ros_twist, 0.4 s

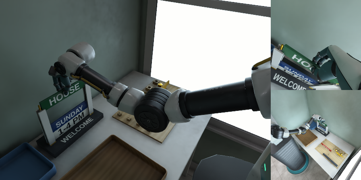R 691 -277 234, 5 1 -100, 99 -15 5, 2, tips 15 39 123, 24 56 125, 5 56 125, -10 40 62, -20 38 54. Base. Camera 182 179 698, 32 -75 -58, -91 -41 3

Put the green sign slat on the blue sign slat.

twist: {linear: {x: 0.001, y: -0.001, z: -0.014}, angular: {x: 0.00, y: 0.00, z: 0.00}}
gripper: {position: 0.000}
thumb: {thumb_x: 0.000, thumb_y: 0.000, thumb_z: 0.000}
index: {index_x: 0.000, index_y: 0.000, index_z: 0.000}
middle: {middle_x: 0.000, middle_y: 0.000, middle_z: 0.000}
ring: {ring_x: 0.000, ring_y: 0.000, ring_z: 0.000}
little: {little_x: 0.000, little_y: 0.000, little_z: 0.000}
cmd_vel: {linear: {x: 0.000, y: 0.000}, angular: {z: 0.000}}
